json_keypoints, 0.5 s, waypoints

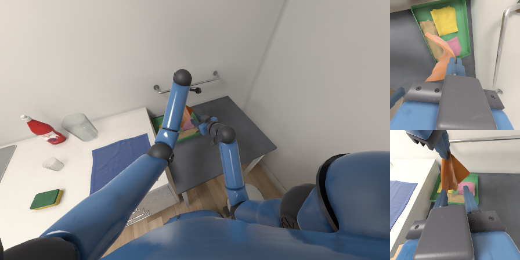R 568 -105 1078, 82 39 -41, 45 -89 6, 40. L 689 -23 1099, 40 12 -91, 91 -19 37, 4. Base. Head -10 52. Camera 104 -13 1596, 60 -11 -79, -17 -98 0
{"right": {"points": [469.5, -152.0, 1127.2, 554.6, -78.0, 1076.4, 582.1, -131.7, 1080.1]}, "left": {"points": [641.0, -37.6, 1208.4, 699.4, -25.6, 1103.6, 677.9, -21.1, 1094.8]}, "base": [0.0, 0.0, 0.000], "head": [-0.176, 0.909]}

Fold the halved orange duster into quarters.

{"right": {"points": [462.3, -139.5, 1126.6, 553.2, -70.6, 1078.7, 575.7, -126.7, 1078.8]}, "left": {"points": [641.1, -42.0, 1208.0, 698.2, -24.8, 1103.4, 680.0, -21.0, 1096.0]}, "base": [-0.2, -0.1, 0.000]}
